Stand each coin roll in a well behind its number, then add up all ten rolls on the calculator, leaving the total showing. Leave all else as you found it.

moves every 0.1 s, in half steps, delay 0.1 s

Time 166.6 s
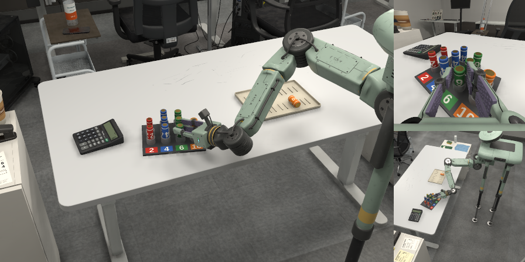C537 R485720549431530566569500572032e578658570

hold
R505492496
R512476490
R526458491496500498500
R542446503490502495500
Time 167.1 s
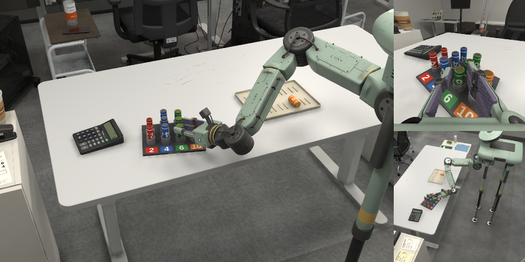C537 R487718548431530566569500572032e579657570

R557446520484504490500e564444535
R567462535477506483500
R573478545472508479500
R576488548469508479500
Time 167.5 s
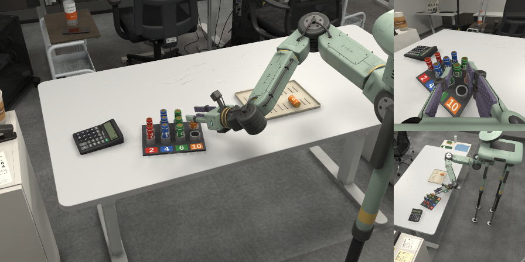C537 R498707552436542564571503570032e591647577

R577492553468508478500
R577494553468508478500
R577496553469508479500
R575498551469508479500e603482512
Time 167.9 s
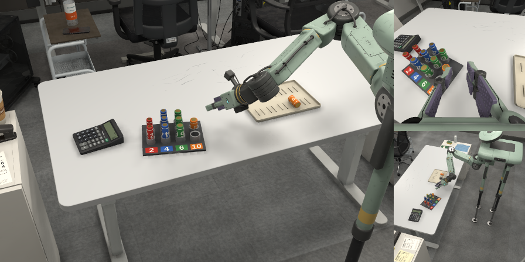C537 R515705563448566554576507565032e615642584

R575502551469508479500
R575502551469508479500
R577504556469508479500
R575504554469508479500
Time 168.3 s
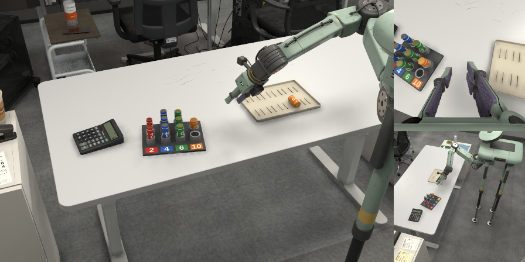C537 R533705575464585538581509557032e641640586

R575506551471508478500
R577508553469508476500e556508494
R574510553468508478500e546512495
R574510553469508479500e536514496
